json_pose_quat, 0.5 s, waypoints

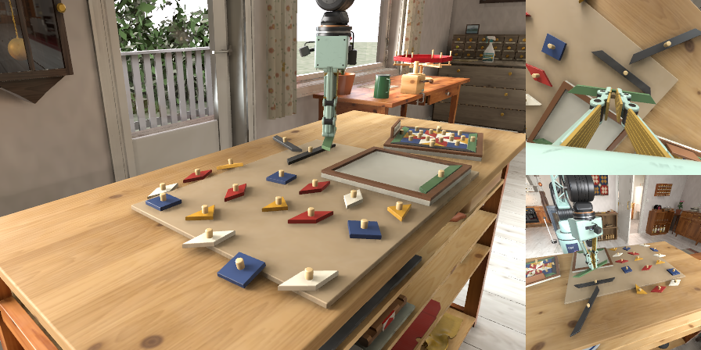R 746 190 931, 1 0 -100, 47 -88 0, 11. Camera 152 1123 1198, 63 -70 -35, -75 -67 -2
{"arm": {"position": [0.746, 0.190, 0.931], "rotation": [0.001, -0.970, -0.243, -0.003], "gripper": 0.011}}

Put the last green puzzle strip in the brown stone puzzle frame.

{"arm": {"position": [0.719, 0.189, 0.931], "rotation": [0.001, -0.832, -0.555, 0.003], "gripper": 0.000}}
